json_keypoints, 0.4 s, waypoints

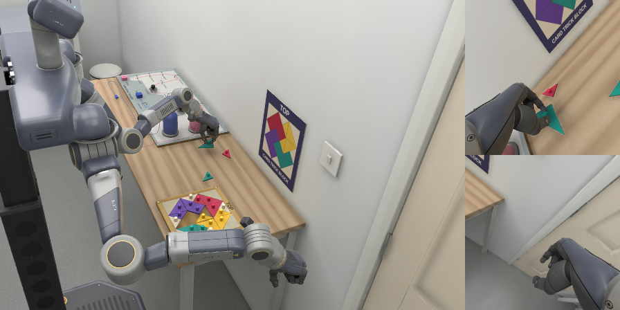R 476 -559 143, 0 0 -100, 100 0 0, 18, tips 15 24 125, 15 70 126, 7 43 74, -10 40 66, -22 39 60. L 615 234 58, 0 0 -100, -96 28 0, 1, tips 15 -35 124, 16 -58 125, 6 -44 66, -10 -41 60, -21 -40 54. Base. Camera -54 -1153 1094, 40 71 -58, 89 -44 8
{"right": {"points": [476.7, -558.9, 263.4, 457.4, -559.0, 143.5, 495.2, -559.0, 143.3], "thumb": [14.8, 23.7, 124.6], "index": [14.8, 69.9, 125.6], "middle": [6.7, 43.2, 74.4], "ring": [-10.1, 40.3, 65.8], "little": [-21.7, 39.1, 59.8]}, "left": {"points": [615.3, 233.6, 178.0, 605.4, 236.9, 58.0, 625.6, 231.0, 58.0], "thumb": [15.0, -34.9, 124.0], "index": [15.9, -58.0, 124.9], "middle": [6.4, -43.9, 66.3], "ring": [-9.7, -41.2, 59.6], "little": [-21.5, -40.3, 54.2]}, "base": [0.0, 0.0, 0.000]}

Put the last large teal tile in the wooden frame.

{"right": {"points": [476.5, -559.0, 263.6, 457.3, -559.0, 143.6, 494.9, -559.0, 143.5], "thumb": [14.9, 23.7, 124.6], "index": [14.7, 69.7, 125.6], "middle": [6.6, 43.1, 74.5], "ring": [-10.1, 40.3, 65.4], "little": [-21.1, 38.9, 59.1]}, "left": {"points": [587.7, 159.1, 207.2, 577.1, 162.4, 87.3, 596.9, 156.4, 87.2], "thumb": [15.3, -39.1, 122.8], "index": [16.1, -54.0, 123.6], "middle": [6.3, -43.8, 66.0], "ring": [-9.8, -41.3, 59.4], "little": [-21.3, -39.9, 54.5]}, "base": [0.3, -0.5, 0.000]}
